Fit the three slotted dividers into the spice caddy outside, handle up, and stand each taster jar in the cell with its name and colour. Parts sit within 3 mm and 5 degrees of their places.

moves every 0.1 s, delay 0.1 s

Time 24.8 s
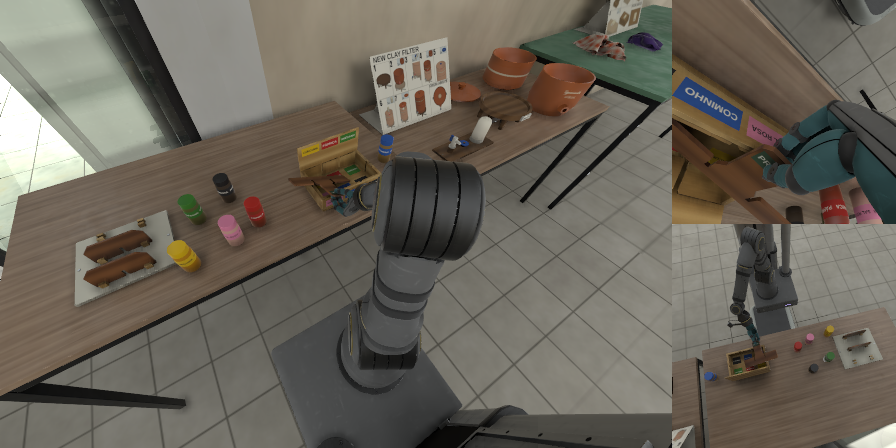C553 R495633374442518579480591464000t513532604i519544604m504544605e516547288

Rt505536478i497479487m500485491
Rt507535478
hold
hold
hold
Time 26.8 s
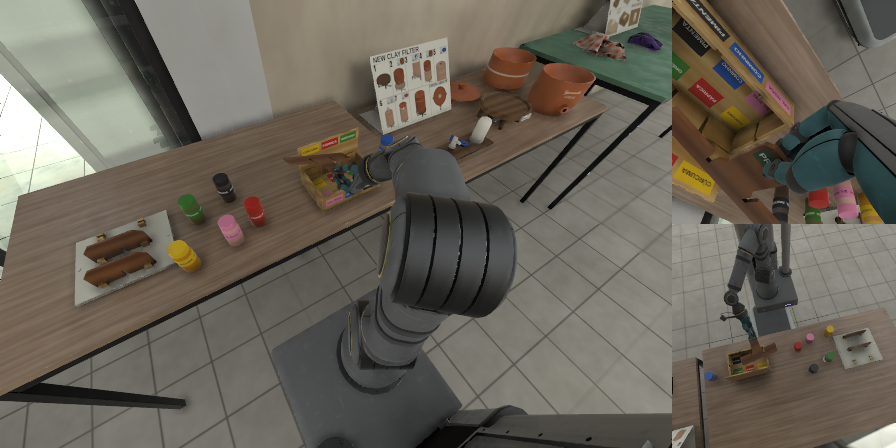C553 R496611374432516571494596473000t514533604i517544605m504544605e516545275

R503487507514483489500
R503488507513483489500
R503488507513483489500
R502489507513483488500
R502489508513483488500
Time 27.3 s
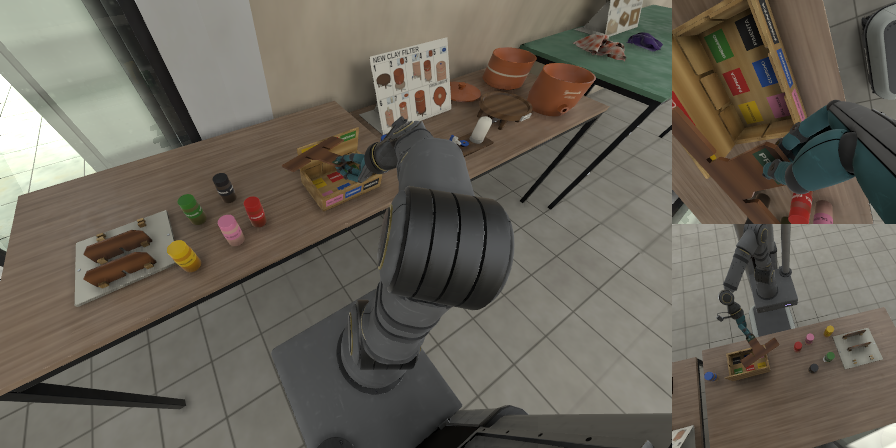C553 R497605376418516555515599494000t514533604i517544605m504544605e516545276

R502490509513483488500
R502491509513483489500
R501491509513483489500
R501491509513483489500
R501491509513483488500
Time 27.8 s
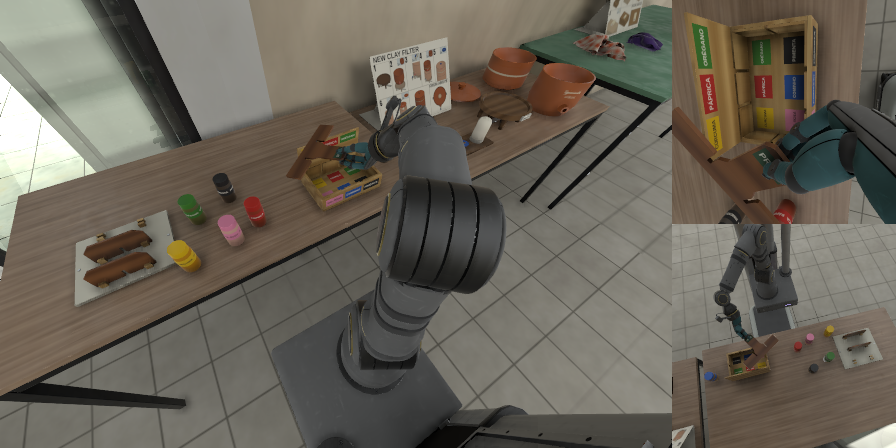C553 R497602379410522537530594518000t514533604i517544605m504543605e516546280

R501492508513484488500
R501492508513484488500
R501492508512483488500
R501492509512483488500
R501493509512483488500
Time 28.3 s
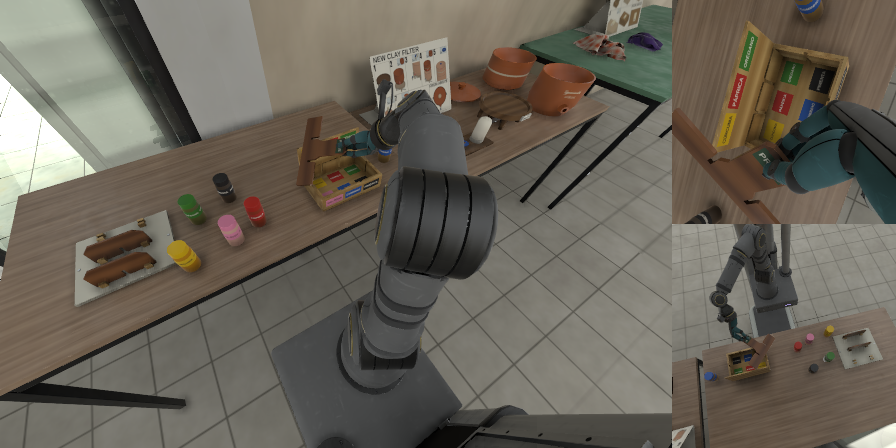C553 R498598381407533519538582544000t514533604i517544605m504543605e516546283

R500493509512483488500
R500494508512483488500
R500494508512483488500
R500494508512483488500
R500494508512483488500
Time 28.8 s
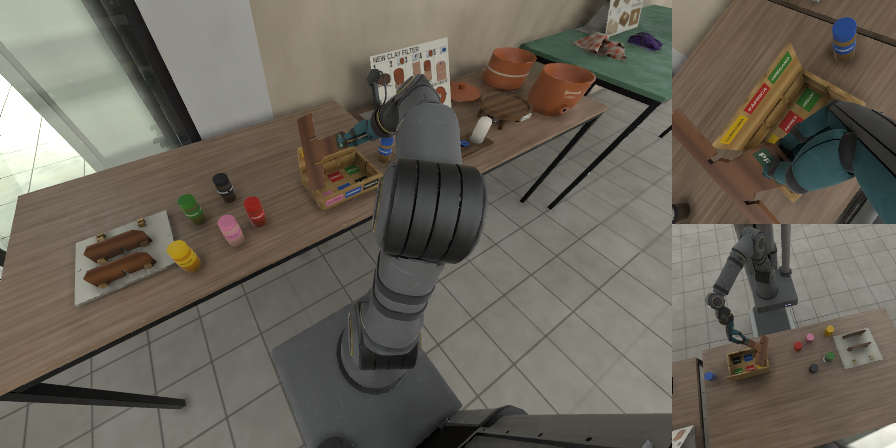C553 R498596384412547503537565567000t514533604i517544605m504543605e516546287

R500495508512483487500
R500496508512483487500
R500496508512483487500
R499497508511483487500
R499497507511483487500
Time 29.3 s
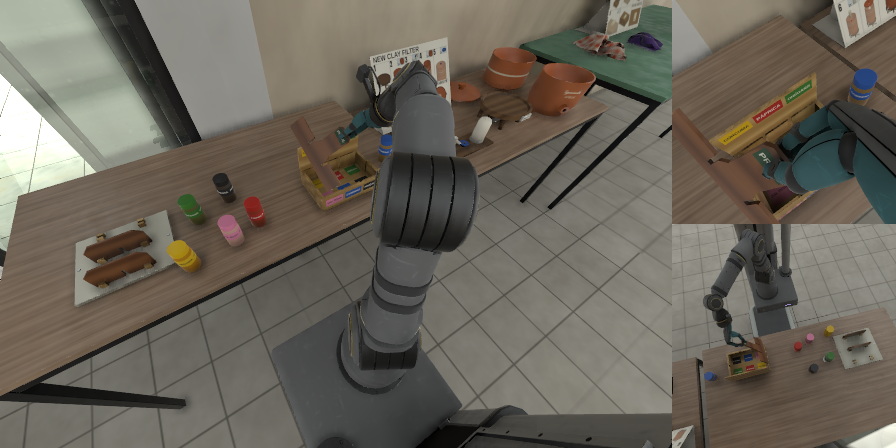C553 R498595387423564491528545585000t514533604i517544605m504543605e516547290

R499497507511483487500
R500497507511483487500
R500498508511484487500
R499498508511484487500
R499499507511484487500
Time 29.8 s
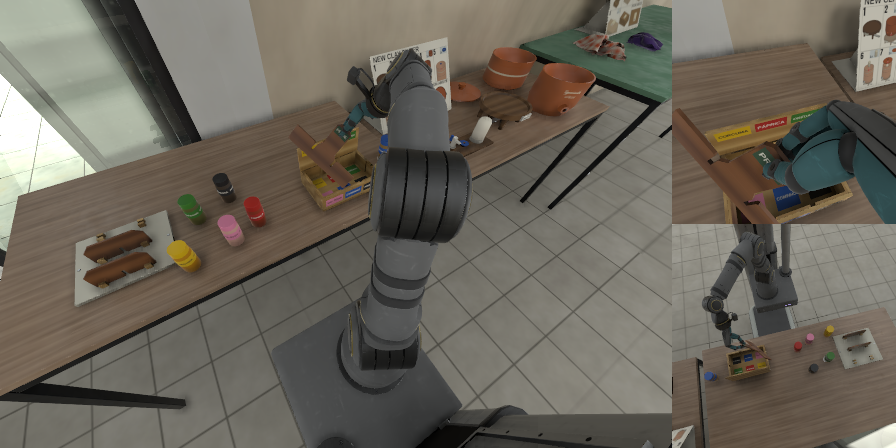C553 R498594390440579486512526596000t514533604i517544605m504543605e515548293

R498500507511483486500
R498501507511483486500
R498502508511483486500
R498502509511483486500
R498503509510483486500
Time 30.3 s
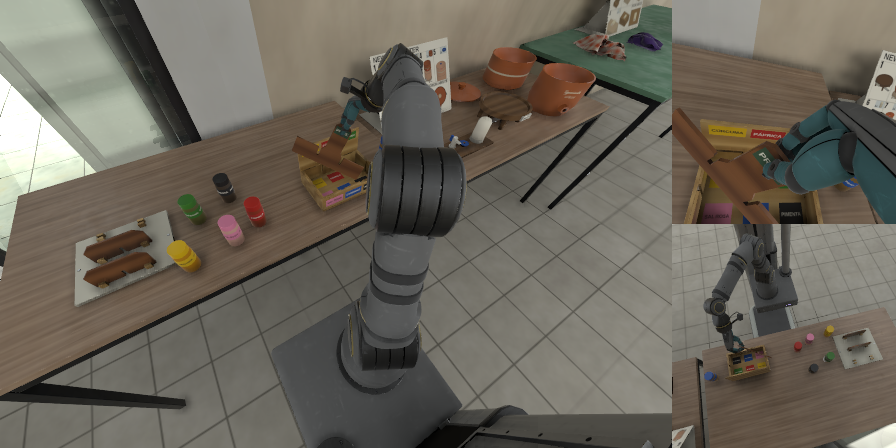C553 R498595393461591488491509599000t514533604i517545605m504543605e515548295

R497504509510484485500
R497504509510484485500
R496505509510484485500
R497506509510484485500
R497508509510484485500
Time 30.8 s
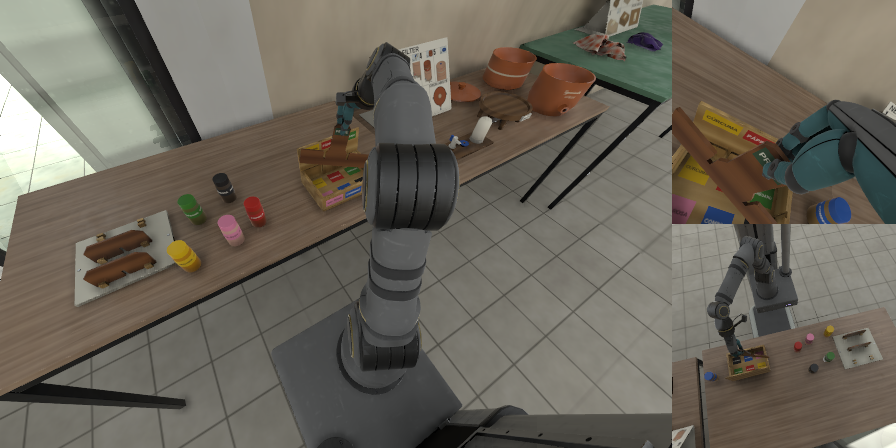C553 R498597397484599495468499595000t514533604i517545605m504543605e514549297

R497509508510484485500
R497514507508486487500
R498518505506489490500
R499515504
hold
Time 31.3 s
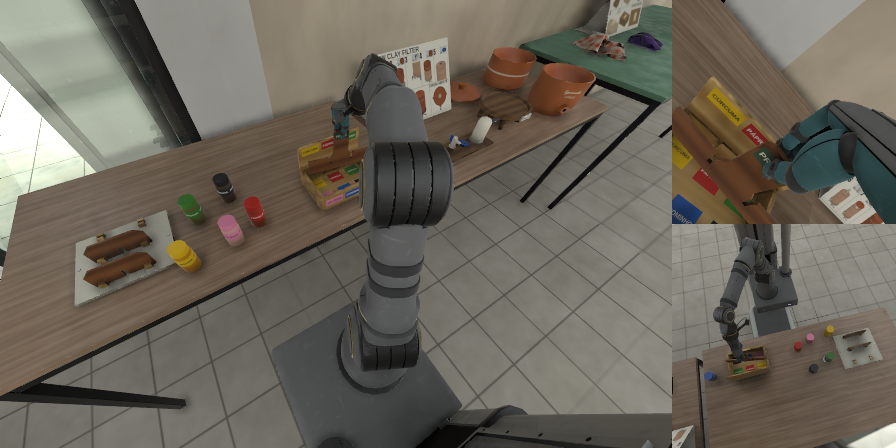C553 R497603400502600506448496585000t514533604i517545605m504543605e513550298

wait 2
R500500500
R500500500500499500500
R500500501499496500500
R501501502498492500500
R501502502497489501500
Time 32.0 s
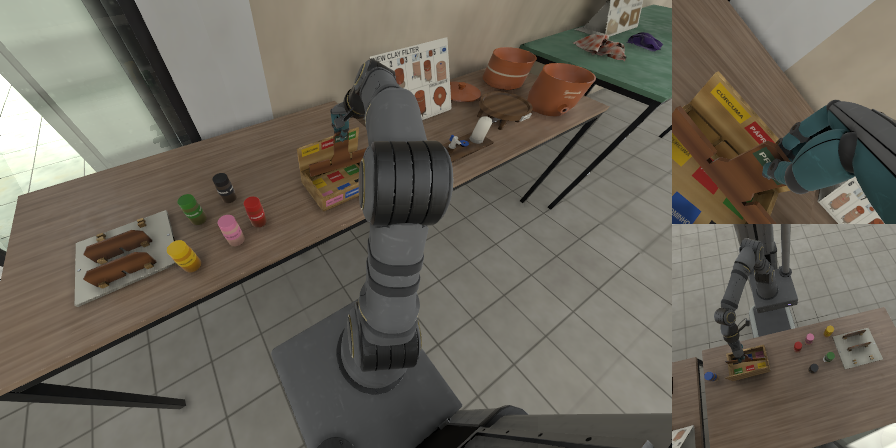C553 R497604400503600507446496584000t514533604i517545605m504543605e513550299

R501502502496489501500
R500501501497492501500
hold
hold
hold
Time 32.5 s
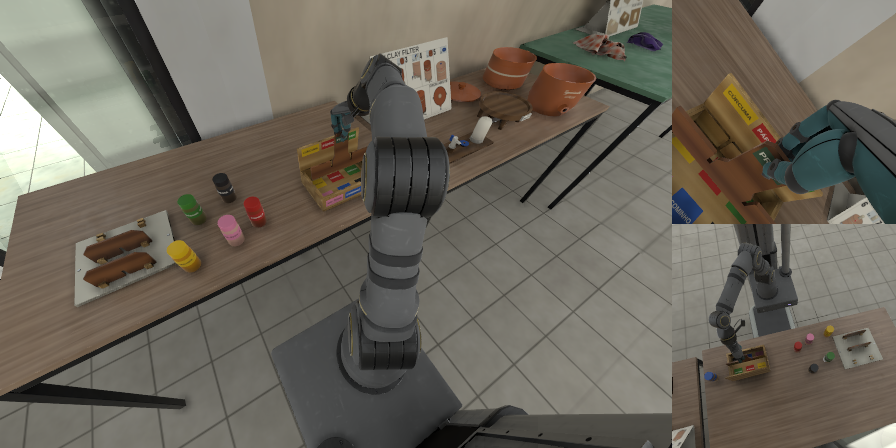C553 R497605401502600503436499577000t514533604i517545605m504543605e514552303

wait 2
R499501500501500499500
R498502500501499498500
R497503499501499497500
R498503500501499497500
R499503500
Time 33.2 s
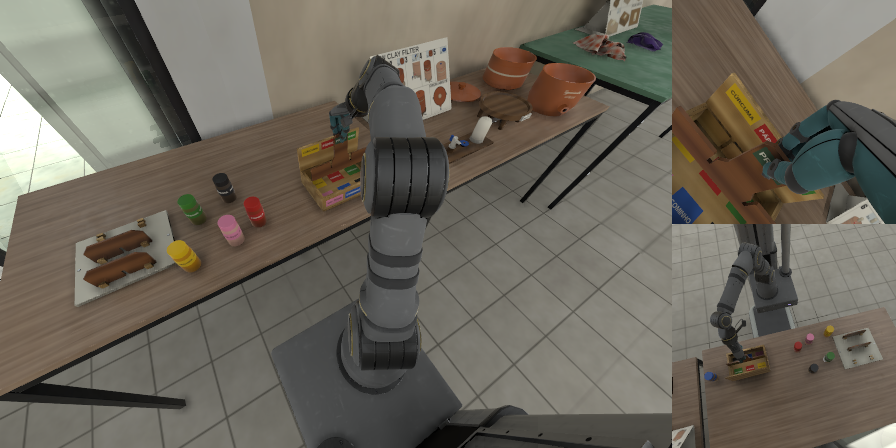C553 R497606401504600504435499576000t514533604i517545605m504543605e514551303

R500504500
R500505500
R500506500
R500506500
R500506500
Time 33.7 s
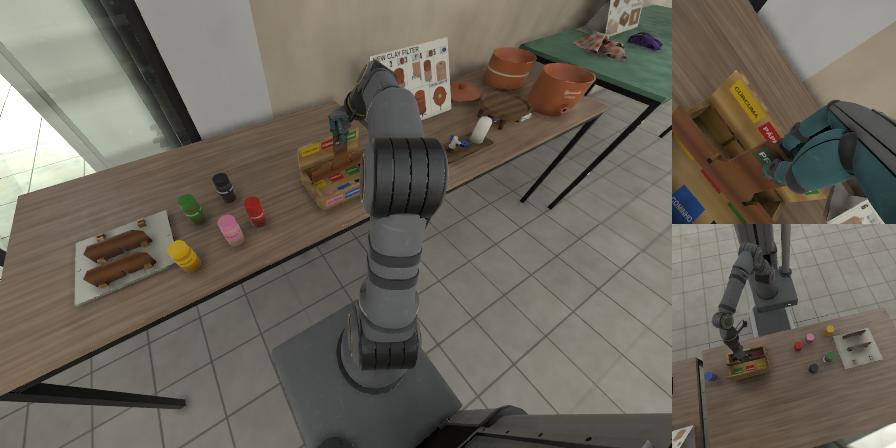C553 R497608401505600505435500576000t514533604i517545605m504543605e514551303

R499506500
R498506500
R499506500
R501507501499500501500
R503511502499500502500
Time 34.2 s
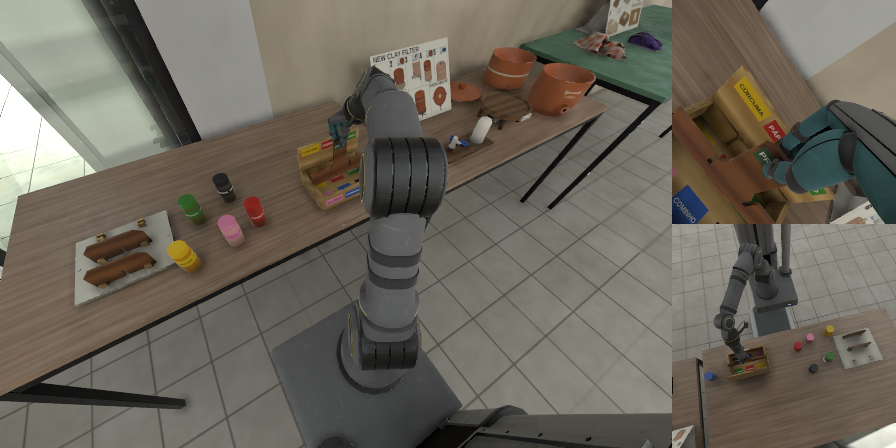C553 R496610400505600505435500576000t514533604i517545605m504543605e513551303

R504515502498500503500
R503519502
R502520501
R501518501
R500514500
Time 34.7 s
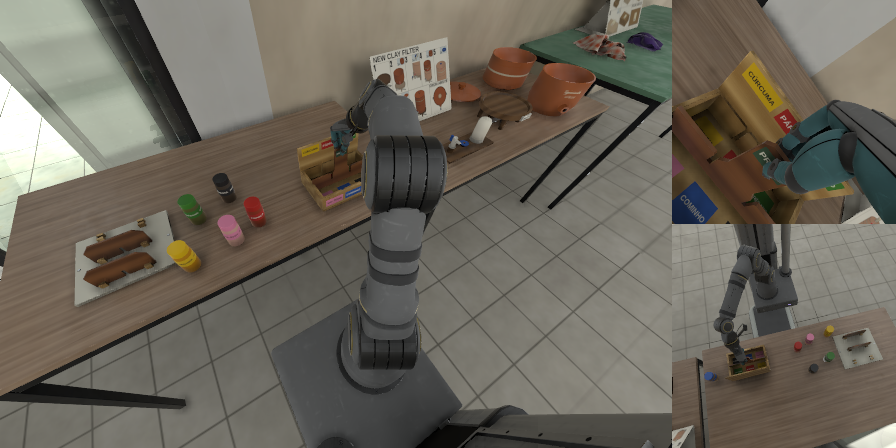C553 R497617401502600502435500576000t514533604i517545605m504543605e514553305

R500508500
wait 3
Rt503519491i499488494m500493496
Rt500499500i500499500m500499500
Ri500501500m500501500
Rt500499500i501502500m500502500
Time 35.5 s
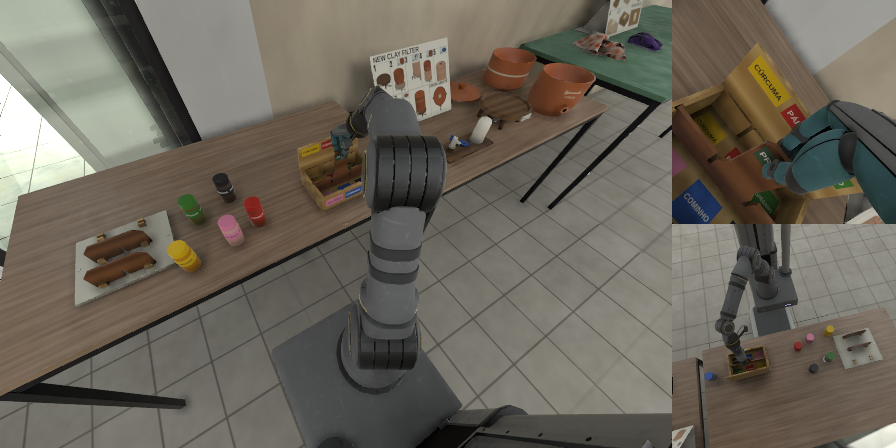C553 R497620401502600503435499576000t514532604i517545605m504543605e514553306

Rt500499500i500502500m500503500
Rt500498500i500503500m500503500
Rt499492500i500509500m500510500
Rt499487500i500514500m500515500
Rt499488500i500513500m500514500
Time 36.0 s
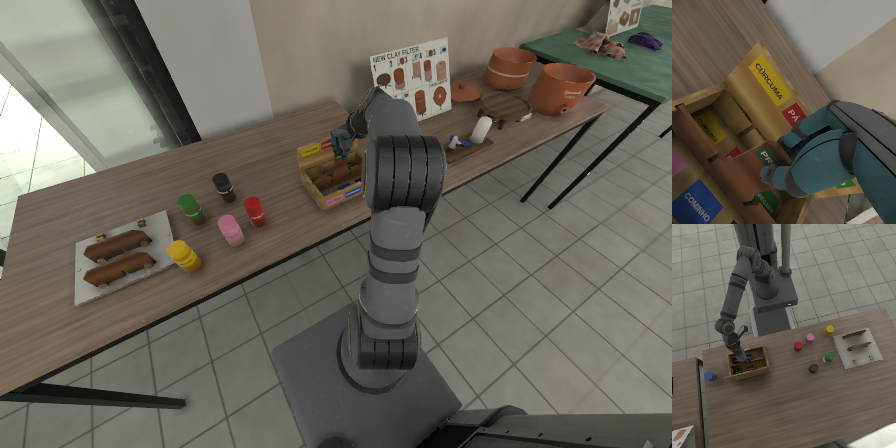C553 R497620401502600503435499576008t514528604i517550605m504548605e514553306

hold
Rm500504500
hold
hold
hold
R500493500
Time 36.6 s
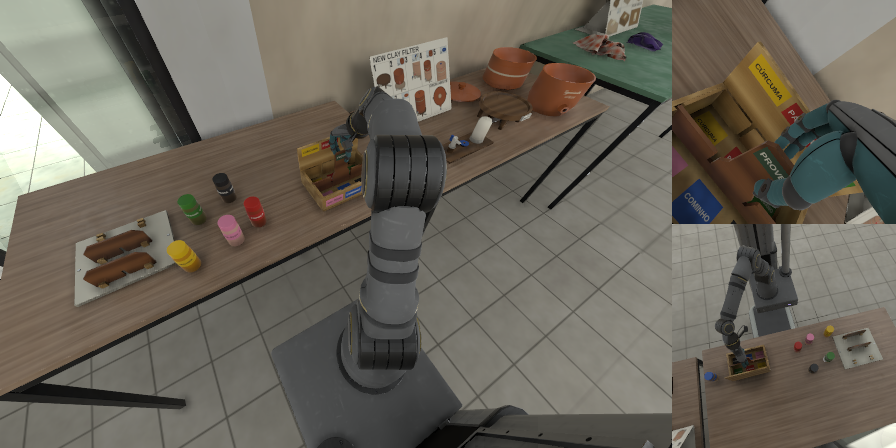C553 R497620401502600503435499576033t513516604i517563605m504562605e514553306

R500482500
R493470497500501501500
R481463492499501502500
R466467485498501503500
R453479479497501504500
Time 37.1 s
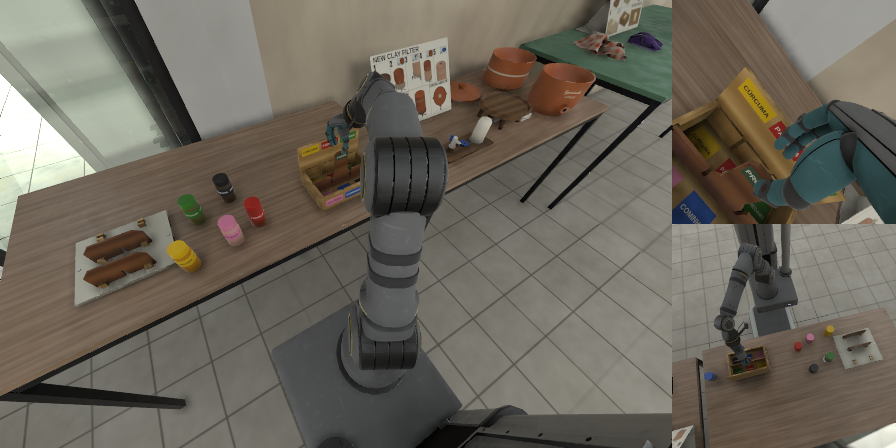C553 R494610399501600502436499576033t513516604i517563605m504562605e514552304

R445492475496502505500
R441500473496502505500
R440503473496502505500
R439505473496502505500
R440507473496502505500
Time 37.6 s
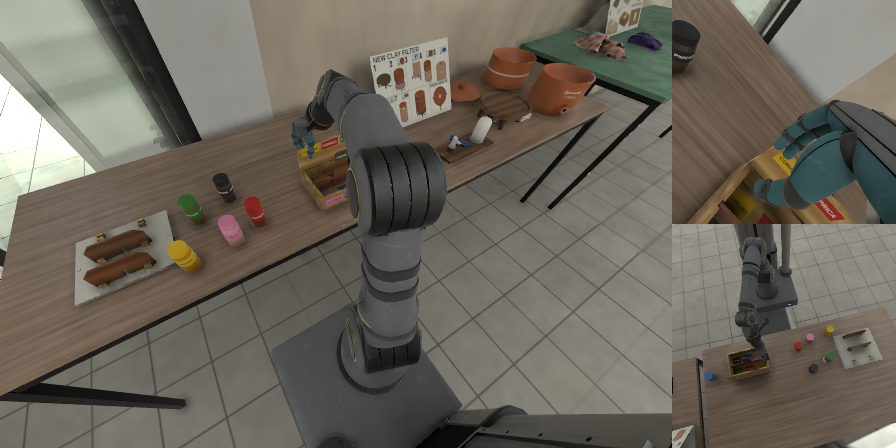C553 R470608388494600497438499578033t513516604i517563605m504562605e510549296

R440507473496502505500
R441508473496502505500
R440508473496502506500
R440508473497502506500
R440508473497502506500
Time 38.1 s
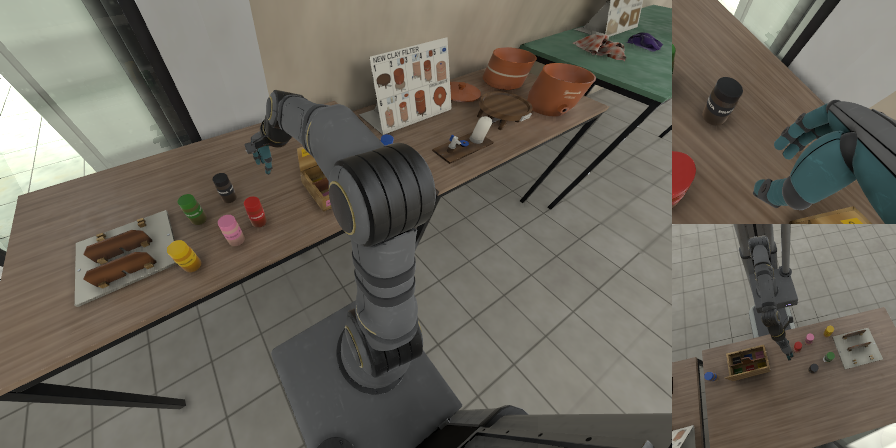C553 R445611376487599491440499580033t513516604i517563605m504562605e506549294

R440507473497502505500
R440507473496502505500
R440508473496502505500
R440508473496502506500
R441508473497502506500
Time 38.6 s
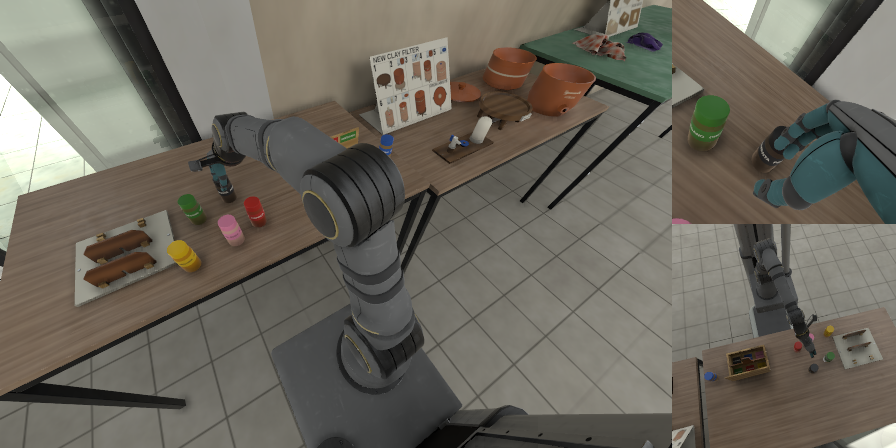C553 R419614364480597487443499582033t513516604i517563605m504562605e499550295

R441507473497502506500
R441507473497502506500
R440508473496502505500
R440508473496502505500
R440509473496502506500
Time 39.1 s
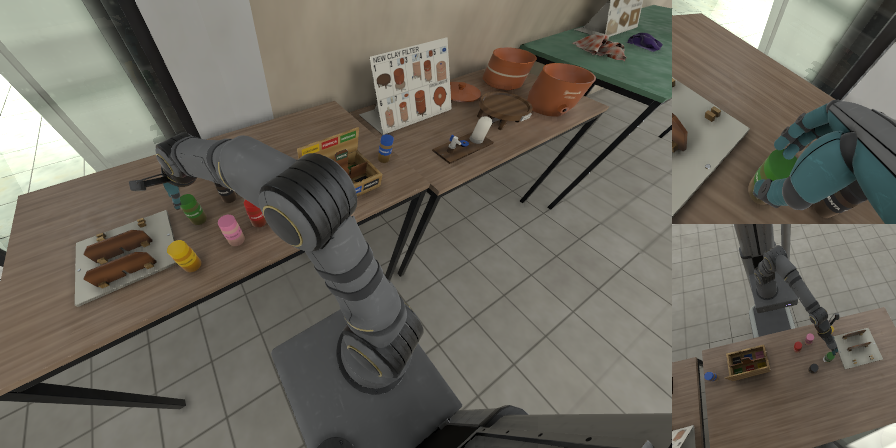C553 R393618352472594482446500584033t513516604i517563605m504562605e488555296

R441510473497502506500
R442511473497502506500
R446513475497502505500
R455515479497501505500
R469514486
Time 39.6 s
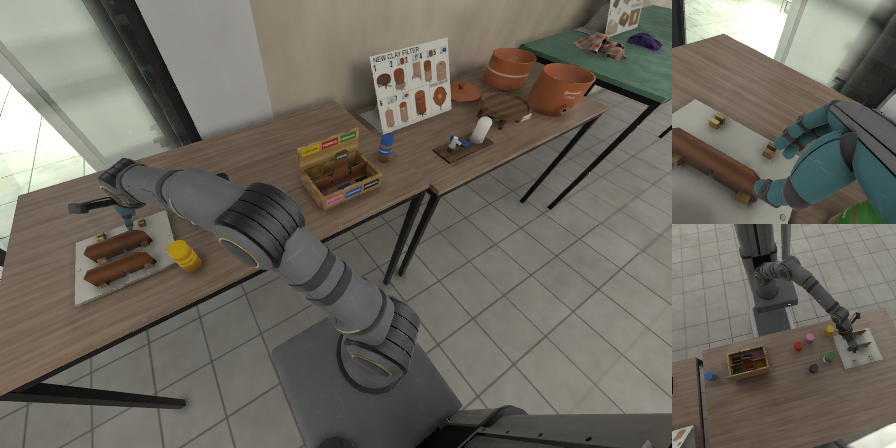C553 R368622340465591478448500585033t513516604i517563605m504562605e472565296

R484509493
R494503498
hold
hold
hold
hold
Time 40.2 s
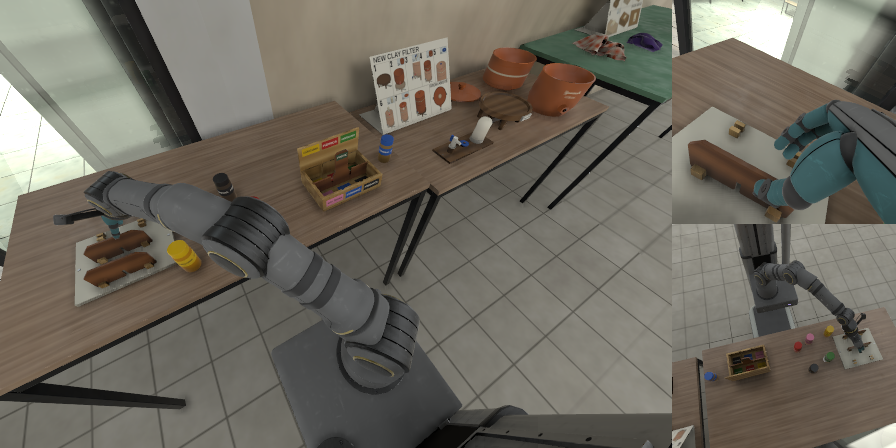C553 R362625337463590477448500586033t513516604i517563605m504562605e466571295

hold
R502499501
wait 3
R501507501t500504500i500498500m500498500
R501516501t500506500i500496500m500495500
R501523501
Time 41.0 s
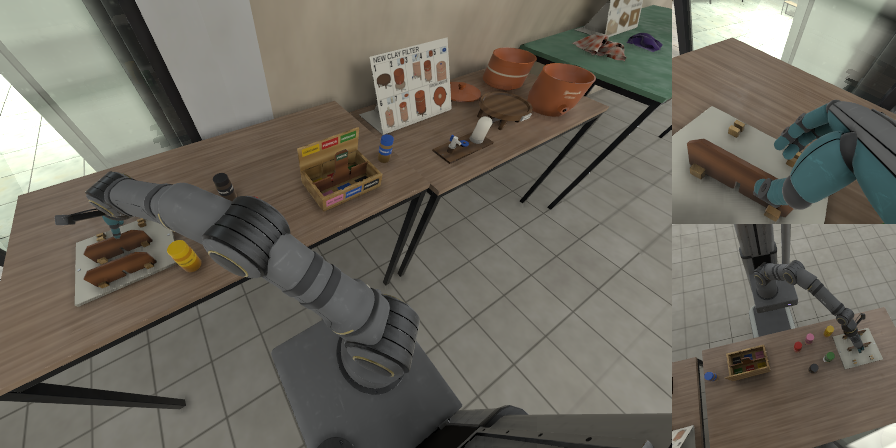C553 R362627337463590477448500586031t513518604i517562605m504562605e467571295

R500523501t500505500i500496500m500495500
R500516501t500504500i500496500m500495500
R501508500t500504500m500495500
Rt499504500i500496500m500495500
Rt499504500i500496500m500495500
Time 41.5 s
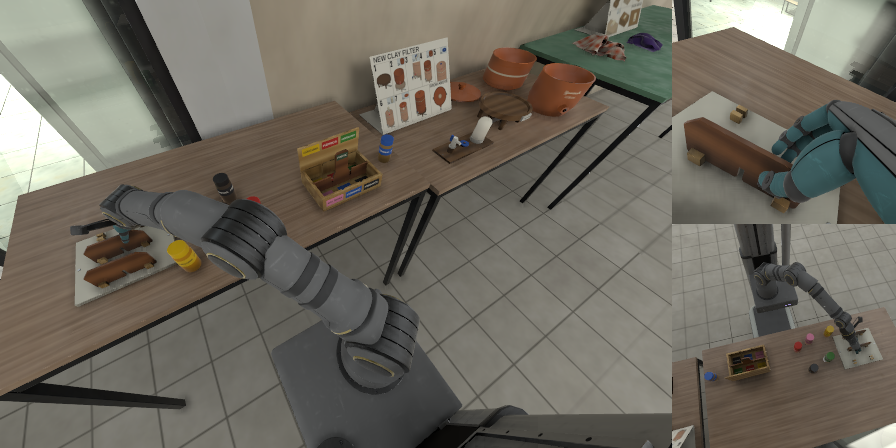C553 R362634337463590477448500586017t513525604i517556605m504554605e465573296

Rt500504500m500495500
Rt500504500i500496500m500495500
Rt500504500i500496500m500495500
Rt500504500m500495500
Rt500505500i500496500m500495500
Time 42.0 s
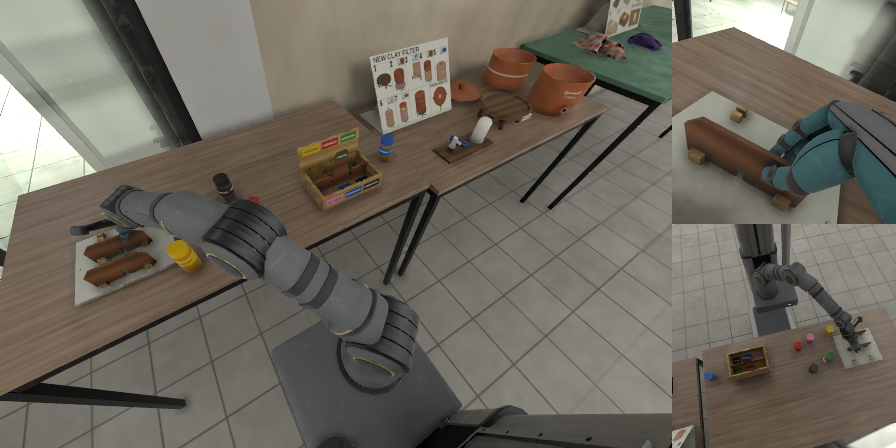C553 R362634337463590477448500586005t513530605i517550605m504547605e465573295

Rt500499500i500496500m500500499
Rt500499499i500496500m500501499
Ri500495500
Ri500495500
Rt501509498i500496498m500498499
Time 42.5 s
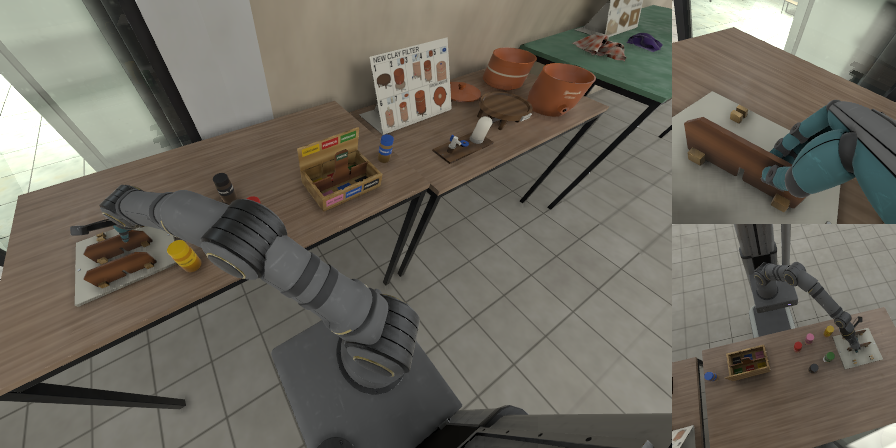C553 R362634337463590477448500586004t513529604i517545606m504547605e465573295

Rt503524491i499488494m500493497
Rt505535481i499481488m500489494
Rt505535479i499477486m501488494
Ri499476485m501487493
hold
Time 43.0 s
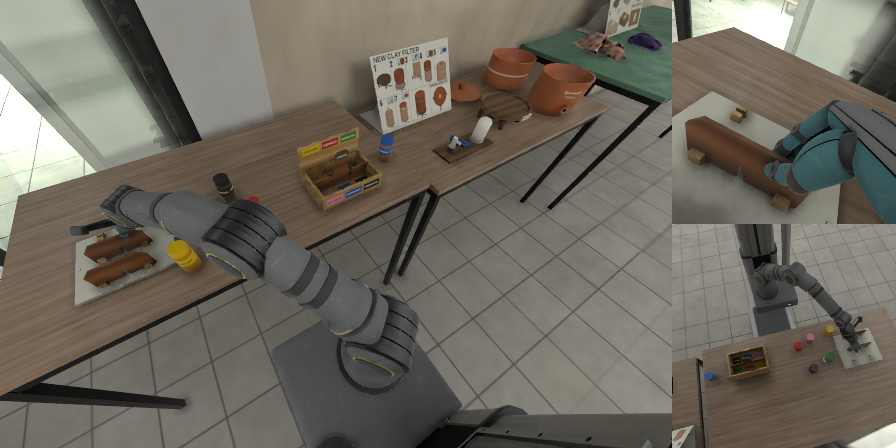C553 R362634337463590477448500586000t513534604i517545605m506545605e465573295

hold
Ri498477486
hold
hold
Rt506534479
hold
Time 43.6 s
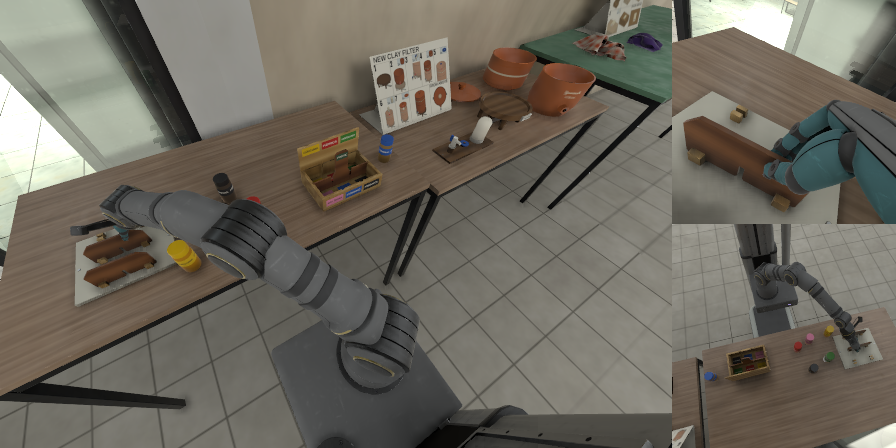C553 R362634337463590477448500586000t514533604i518544605m507545604e465573295

Rt505534479
hold
Rt504534479
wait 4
R501485501
R502469501
R508451503500502501500
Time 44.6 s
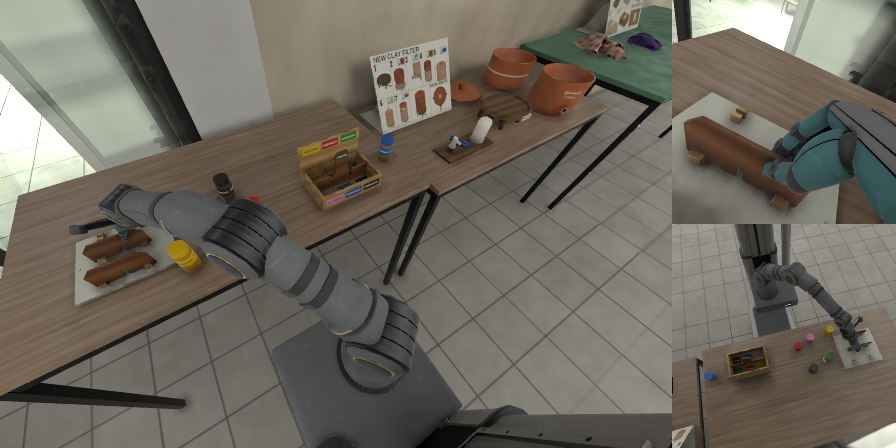C553 R362632337463590477448500586000t514533604i518544605m507545604e465573295

R518444506500504500500
R534449512500509500500
R549461517501513500500
R561474520501516500500
R566482522501518500500
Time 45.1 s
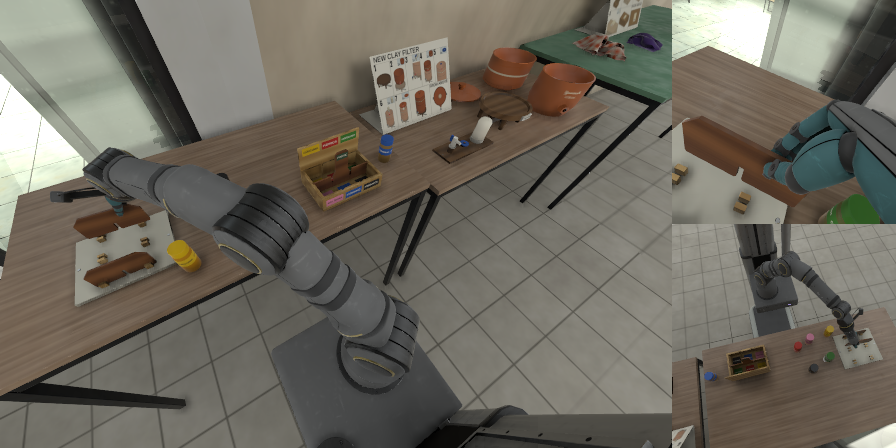C553 R374612341460590482458499591000t514533604i518544605m507545604e474562292

R569487523501519499500
R569489523501519499500
R569489523501519499500
R568489523500519500500
R568489523500519500500
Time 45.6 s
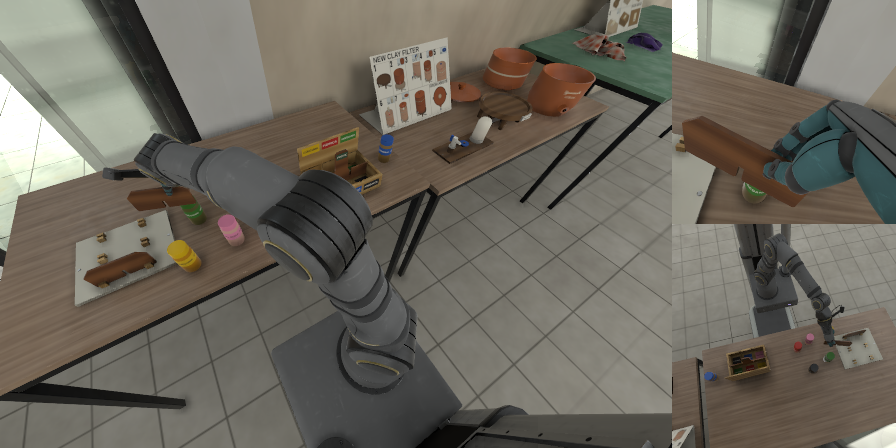C553 R402606352457590495484497599000t514533604i518544605m507545604e491551285

R568490523501519499500
R568489523501518499500
R568489523501519499500
R568489524501519499500
R568489524501519499500
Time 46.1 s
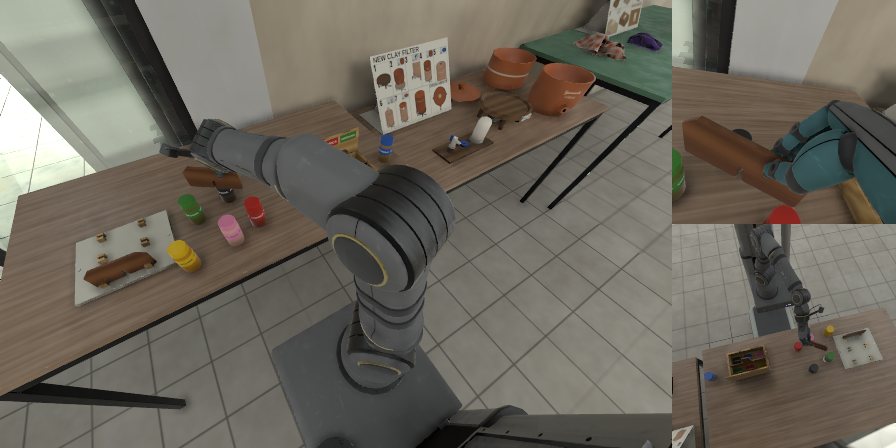C553 R430601362457590508511496599000t514533604i518544605m507545604e507546281

R568489524501519499500
R568489523501519500500
R567489523501519500500
R567489523501519499500
R566489523501519499500
